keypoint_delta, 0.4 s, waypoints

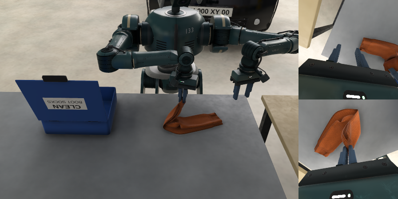R 133 728 962, 0 100 0, -94 0 33, 5. L 379 702 954, -1 100 1, -96 -1 -29, 45. Base. Camera 831, -1 60 80, 100 1 0

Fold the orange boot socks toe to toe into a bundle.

R540549487496499500506499497 L500500500 B500500500
